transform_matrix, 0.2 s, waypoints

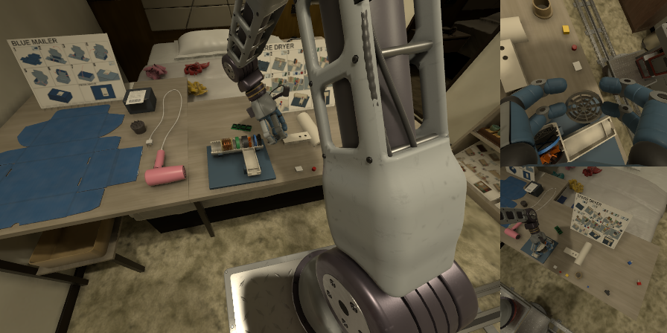R 729 -18 140, -41 -45 -79, -90 33 27, 38, tips 19 -27 130, 18 27 131, -18 31 132, -18 -31 132. Base. Camera 292 175 559, 62 -12 -78, -20 -98 0
matrix: -0.143 -0.902 -0.408 0.729 -0.829 0.334 -0.449 -0.018 0.542 0.274 -0.795 0.140; gripper: 0.038; thumb: 0.019 -0.027 0.130; index: 0.018 0.027 0.131; middle: -0.018 0.031 0.132; ring: -0.018 -0.031 0.132
base: 0.000 0.000 0.000

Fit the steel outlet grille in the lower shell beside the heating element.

matrix: -0.143 -0.902 -0.408 0.729 -0.829 0.334 -0.449 -0.018 0.541 0.274 -0.795 0.140; middle: -0.018 0.000 0.114; ring: -0.018 0.000 0.114
base: -0.001 0.039 -0.001
